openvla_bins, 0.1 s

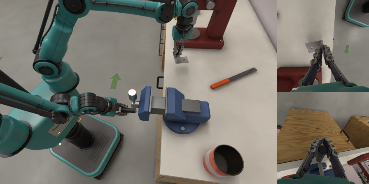R -66 99 777, 50 23 83, 10 -97 21, 18. L 212 -207 803, 5 54 84, -100 9 1, 5. Camera 687, -5 -54 -84

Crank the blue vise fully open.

125 130 110 128 128 128 32 128 128 128 128 128 128 0
